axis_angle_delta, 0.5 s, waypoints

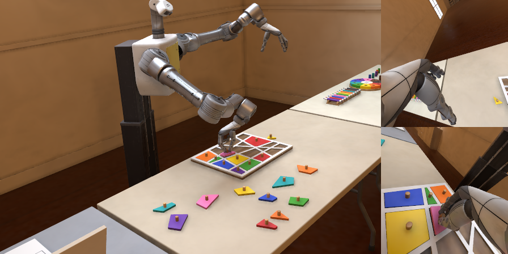R 417 -141 46, 3 -16 -99, -99 -13 -1, 5, tips 17 39 135, 26 62 136, 6 59 135, -11 45 67. L 625 265 476, 0 0 -100, -100 0 0, 104, tips 9 10 133, 25 -112 135, 7 -113 135, -11 -113 131. Base. Camera 740 -1994 892, -25 90 -35, 97 24 -7

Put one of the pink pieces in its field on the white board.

right position: 0.0 -0.4 -1.0; rotation: 0.99 0.14 0.01 9.2; gripper: 0.0; thumb: -0.1 0.4 -0.1; index: -0.1 -0.4 -0.1; middle: 0.1 0.0 -0.1; ring: 0.0 0.0 0.1
left position: 0.0 0.0 0.0; rotation: 0.53 -0.84 0.07 0.1
base: 0.0 0.0 0.0
